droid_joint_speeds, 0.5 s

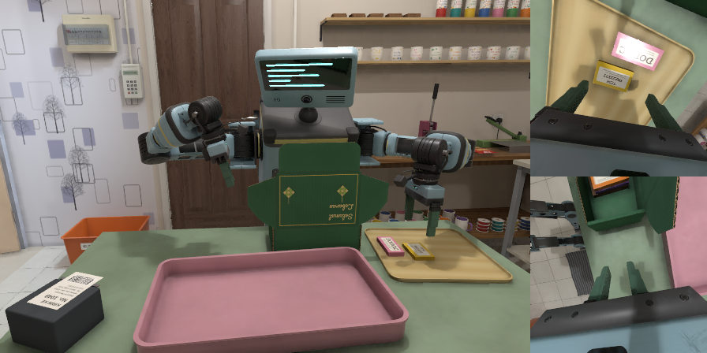R joints 128 65 -67 112 114 -102 -36, 445 -287 203, 0 28 -96, 100 0 0, 30. L joints 123 45 -80 97 92 -99 -35, 544 239 89, 0 -1 -100, -100 -4 0, 101. Torso joints 309. Base. Camera 1382 -257 472, -96 7 -27, 8 100 -1

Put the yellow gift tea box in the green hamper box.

[0.00, 0.00, 0.00, 0.00, 0.00, 0.00, 0.00, 0.73, -0.08, 0.00, -0.02, -0.04, -0.07, 0.07, -0.17, 0.08, 0.000, 0.000, 0.000, 0.000]
